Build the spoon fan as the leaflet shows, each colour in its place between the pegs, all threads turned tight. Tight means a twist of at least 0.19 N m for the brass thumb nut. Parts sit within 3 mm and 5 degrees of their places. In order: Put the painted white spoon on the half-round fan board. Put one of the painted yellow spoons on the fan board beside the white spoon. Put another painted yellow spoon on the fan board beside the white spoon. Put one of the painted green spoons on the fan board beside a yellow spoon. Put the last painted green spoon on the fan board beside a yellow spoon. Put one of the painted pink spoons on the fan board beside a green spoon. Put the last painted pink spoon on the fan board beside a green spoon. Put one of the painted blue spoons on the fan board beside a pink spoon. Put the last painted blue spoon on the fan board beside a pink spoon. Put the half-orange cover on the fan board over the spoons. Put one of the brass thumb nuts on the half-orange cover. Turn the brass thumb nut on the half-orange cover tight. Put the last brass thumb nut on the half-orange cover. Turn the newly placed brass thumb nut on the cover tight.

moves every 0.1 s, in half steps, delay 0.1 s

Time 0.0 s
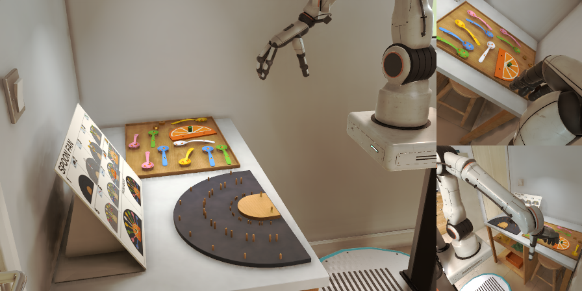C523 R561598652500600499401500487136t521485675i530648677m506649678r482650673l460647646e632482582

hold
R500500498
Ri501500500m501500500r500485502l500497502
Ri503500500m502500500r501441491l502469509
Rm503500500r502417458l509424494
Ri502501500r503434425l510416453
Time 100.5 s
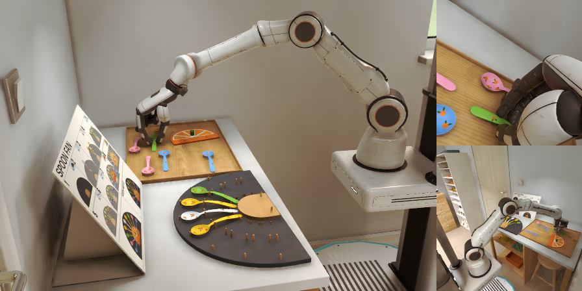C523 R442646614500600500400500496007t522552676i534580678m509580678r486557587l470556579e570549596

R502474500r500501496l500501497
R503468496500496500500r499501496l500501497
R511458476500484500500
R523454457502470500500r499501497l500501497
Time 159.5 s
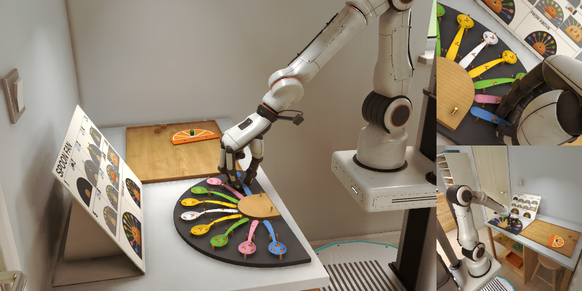C523 R518644528500600500405500470007t522552676i534580678m509580678r486561579l469560572e626521576

hold
Rt501505499i499497499m500497499
Rt500501500i500499500m500499500
Rt500499500i500501500m500501500
Rt500499500i500502500m500502500
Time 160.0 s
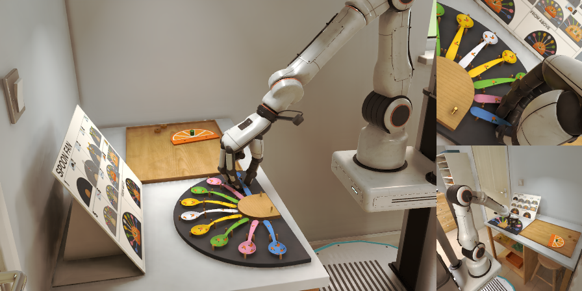C523 R518644528500600500405499470008t521551677i534580678m509580678r486561579l469560572e626521576

Rt500498500i500503500m500503500
hold
Ri500502500m500503500r500499502l500499502
hold
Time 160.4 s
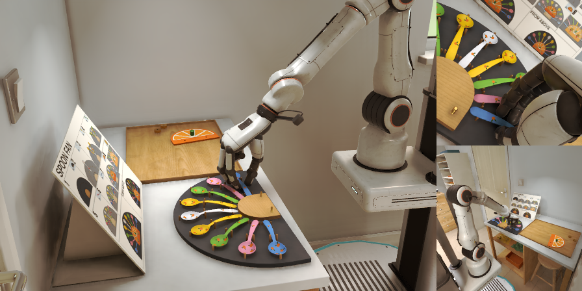C523 R518644528499600500405499470013t521549677i534583678m509583678r486561579l469560572e626521576

R502496500r500497508l501497507
R502490500r500498506l501498504
R500482502l501498507
R500474502r500500503l501499506
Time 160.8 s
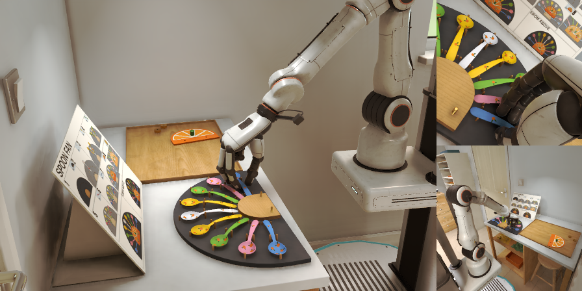C523 R518644528500600500405500470015t521548677i534584678m509585678r486558586l469557578e626521577

R496466517500504500500t500495500i500505500m500505500
R485458540500510498500t500492500i500509500m500508500r500500503
R474464568500514498500t500493500r500500503l501500501
R465480587500518500500r500500503
